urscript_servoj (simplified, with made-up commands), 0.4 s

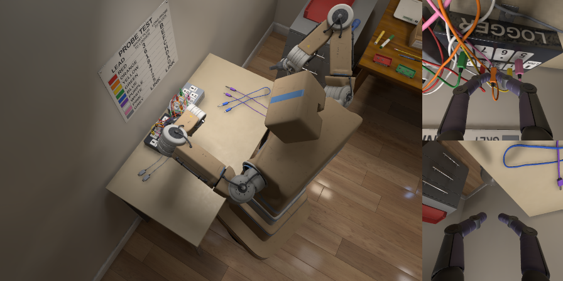R joints 143 34 -146 145 -65 -24 123, 384 -373 156, 53 -27 -80, 45 89 0, 21, tips 0 -19 146, 0 18 146. L joints 105 16 -123 98 -69 -36 111, 550 246 85, 67 25 -70, -43 90 -9, 7, tips 0 13 146, 0 -10 146. Torso joints 451. Base. Camera -131 543 1389, 32 -28 -90, -69 -73 -2
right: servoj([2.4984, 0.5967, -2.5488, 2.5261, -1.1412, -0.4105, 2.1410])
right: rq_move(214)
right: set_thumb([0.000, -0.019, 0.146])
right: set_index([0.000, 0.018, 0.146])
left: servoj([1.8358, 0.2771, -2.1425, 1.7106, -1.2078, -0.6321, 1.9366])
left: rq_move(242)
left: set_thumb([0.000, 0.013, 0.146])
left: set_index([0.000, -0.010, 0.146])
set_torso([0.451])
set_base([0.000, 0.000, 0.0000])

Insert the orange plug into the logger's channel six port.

right: set_thumb([0.000, -0.020, 0.146])
right: set_index([0.000, 0.019, 0.146])
left: servoj([1.8574, 0.3015, -2.1331, 1.8150, -1.2753, -0.6490, 2.0253])
left: rq_move(255)
left: set_thumb([0.000, 0.001, 0.141])
left: set_index([0.000, 0.006, 0.139])
